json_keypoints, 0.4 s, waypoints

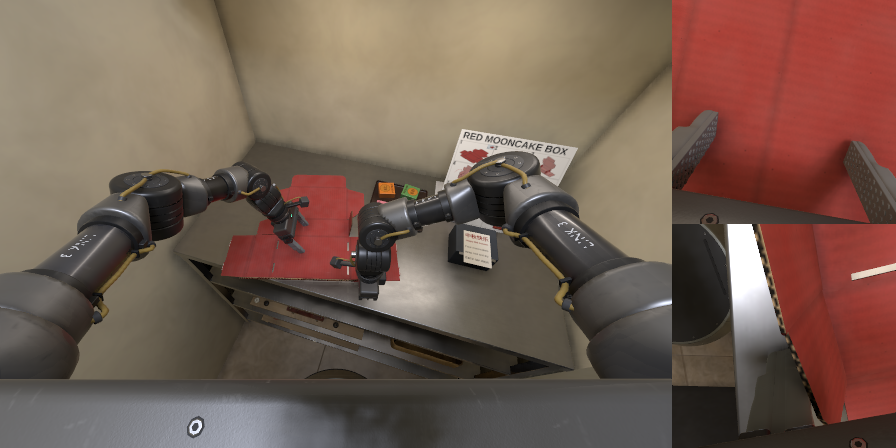R 400 -83 874, 0 0 -100, 100 -3 0, 0. L 590 110 868, -2 -42 -91, -100 5 0, 97. Base. Head 0 54. Camera 118 -1 1593, 58 0 -81, 0 -100 0
{"right": {"points": [400.0, -82.8, 994.4, 390.0, -83.0, 874.4, 410.0, -83.7, 874.4]}, "left": {"points": [592.8, 160.1, 976.7, 532.1, 112.7, 867.7, 648.5, 107.4, 867.6]}, "base": [0.0, 0.0, 0.000], "head": [-0.001, 0.950]}

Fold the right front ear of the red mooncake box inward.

{"right": {"points": [475.3, -66.2, 992.4, 465.1, -66.5, 872.5, 485.1, -67.2, 872.4]}, "left": {"points": [591.4, 160.0, 963.1, 527.6, 114.4, 855.2, 643.9, 108.0, 852.0]}, "head": [0.002, 0.949]}
